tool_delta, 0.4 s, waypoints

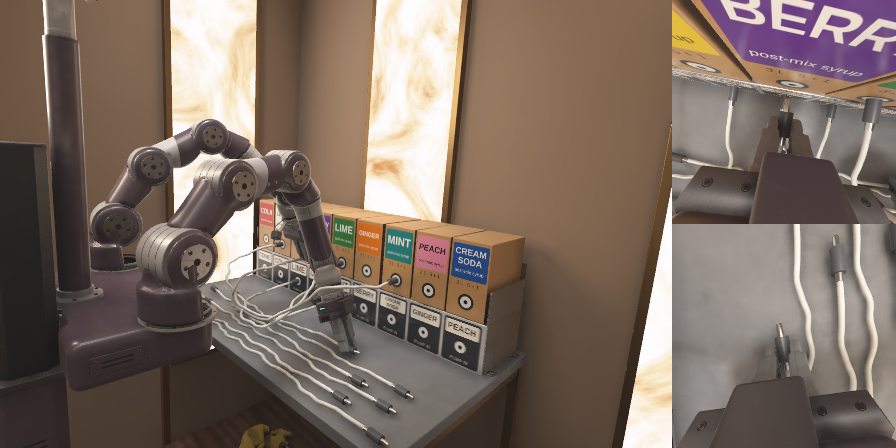R 52 462 926, 33 90 -28, -67 1 -74, 16. L -82 315 1240, 30 91 29, 69 0 -72, 16. Base. Camera 488, 1 16 99, 100 -5 0

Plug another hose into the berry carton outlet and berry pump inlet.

R461463458523500450484 L500500500500500500484 B500500500
